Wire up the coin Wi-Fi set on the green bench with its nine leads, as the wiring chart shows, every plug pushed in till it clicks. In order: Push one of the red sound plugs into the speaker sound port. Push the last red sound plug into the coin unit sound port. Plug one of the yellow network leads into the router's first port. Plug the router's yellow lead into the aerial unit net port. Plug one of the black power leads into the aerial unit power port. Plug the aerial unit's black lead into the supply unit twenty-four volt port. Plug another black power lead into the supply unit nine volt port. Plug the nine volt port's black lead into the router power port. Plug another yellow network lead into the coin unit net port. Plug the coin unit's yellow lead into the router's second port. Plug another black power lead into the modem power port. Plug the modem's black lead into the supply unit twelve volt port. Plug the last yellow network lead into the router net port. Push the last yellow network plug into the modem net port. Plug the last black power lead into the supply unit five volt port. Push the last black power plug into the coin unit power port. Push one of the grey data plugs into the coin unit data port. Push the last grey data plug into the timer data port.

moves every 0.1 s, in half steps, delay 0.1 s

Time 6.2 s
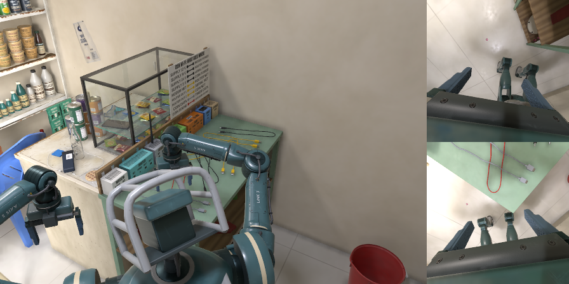C532 R468703493500600500595500532110e538661471 L392694419500600500595500532110e363647350

B494465533
B494464533
B494463534
B494463534
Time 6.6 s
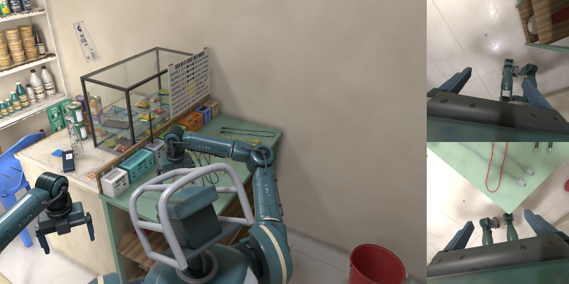C532 R471703493500600500591500541110e543661479 L402694413500600500591500541110e381647341

B494463535
B494462536
B494462536
B494460537
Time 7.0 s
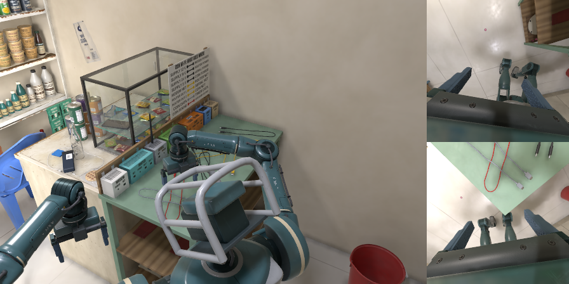C532 R474703494500600500585500552110e548661490 L415694407500600500586500552110e405647332

B494460537
B494460537
B493460537
B493459538
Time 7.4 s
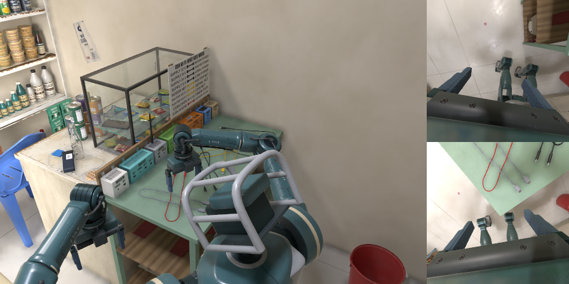C532 R477703496500600500580500560110e550661497 L427694403500600500580500560110e421647328

B494459538
B494458539
B493458539
B493458540
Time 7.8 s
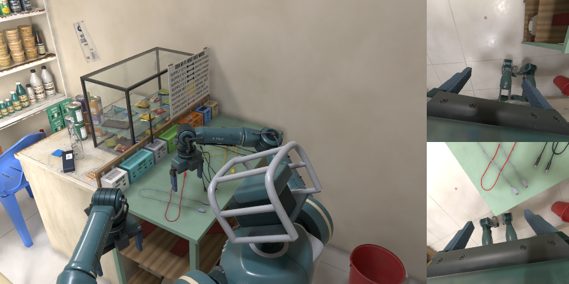C532 R480703498500600500573500569110e553661508 L441694400500600500573500569110e444647325

B493458539
B494458539
B494458539
B494458539
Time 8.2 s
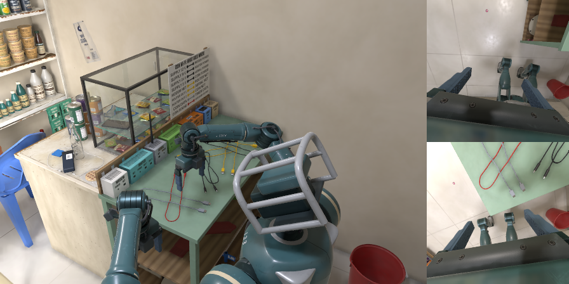C532 R483703501500600500563500578110e554661521 L458694398500600500563500578110e474647325

B493458539
B493458539
B493458539
B493458539
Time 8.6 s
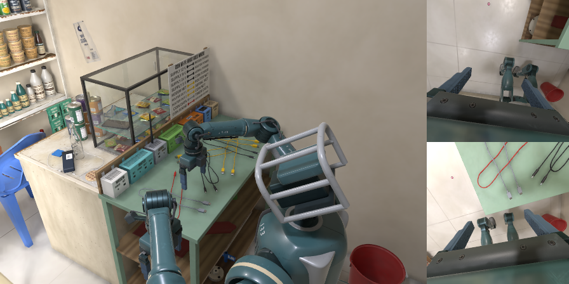C532 R486703503500600500553500585110e554661532 L473694399500600500553500585110e497647327

B494459539
B494459538
B493459538
B493459538
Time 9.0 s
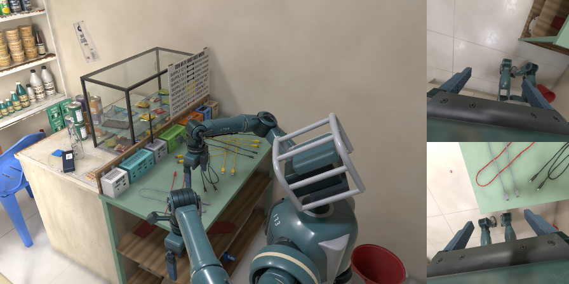C532 R488703506500600500543500590110e552661543 L487694401500600500543500590110e520647333

B494459538
B494460537
B494461537
B494462536
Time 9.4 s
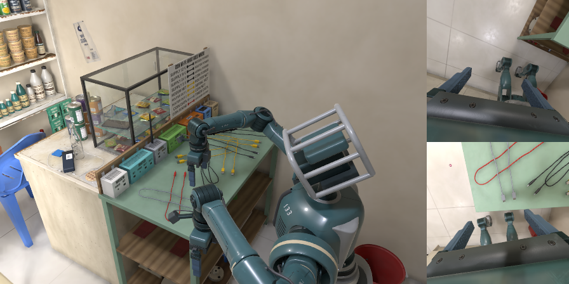C532 R489703509500600500534500594110e550661551 L499694404500600500534500594110e536647339

B494462536
B493461536
B494462535
B494463534
